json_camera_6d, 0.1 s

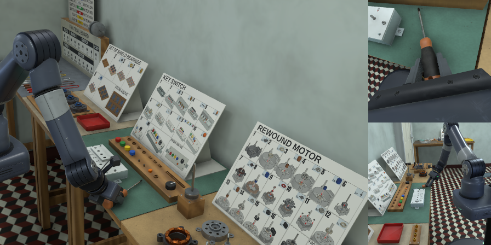R -216 237 1288, 25 47 84, 89 24 -40, 33. Base. Camera 747, 8 -92 -38
{"arm": {"position": [-0.216, 0.237, 1.288], "rotation": [0.388, -0.848, 0.360, 0.887, 0.237, -0.397], "gripper": 0.033}, "base": [0.000, 0.000, 0.000]}

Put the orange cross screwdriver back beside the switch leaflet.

{"arm": {"position": [-0.217, 0.237, 1.288], "rotation": [0.393, -0.844, 0.365, 0.886, 0.241, -0.395], "gripper": 0.000}, "base": [0.000, 0.000, 0.000]}
